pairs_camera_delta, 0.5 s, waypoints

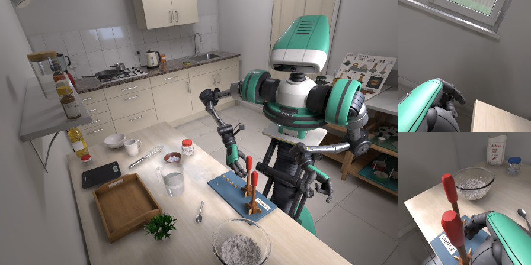R 230 178 1067, 69 70 17, -41 58 -70, 59, tips 15 10 124, 24 84 125, 6 84 126, -10 40 66, -21 39 60. L 485 264 906, -32 88 -34, -89 -15 43, 38, tips 15 -10 124, 15 -83 125, 6 -43 74, -10 -40 66, -21 -39 60. Base. Camera 855, -8 -87 -49

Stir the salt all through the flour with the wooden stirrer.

R: position x=-62 y=-40 z=+12 rotation rx=+0.0 ry=+0.4 rz=+0.2 grip=-1 thumb thumb_x=+0 thumb_y=+0 thumb_z=+0 index index_x=+0 index_y=+0 index_z=+1 middle middle_x=+0 middle_y=+0 middle_z=+0 ring ring_x=+0 ring_y=+0 ring_z=-1 little little_x=+0 little_y=+0 little_z=+0 | L: position x=+0 y=+0 z=+0 grip=-1 thumb thumb_x=+0 thumb_y=+0 thumb_z=+0 index index_x=+0 index_y=+0 index_z=+0 middle middle_x=+0 middle_y=+0 middle_z=+0 ring ring_x=+0 ring_y=+0 ring_z=+0 little little_x=+0 little_y=+0 little_z=-1 | base forward=+0 left=+0 turn_left=+0.0
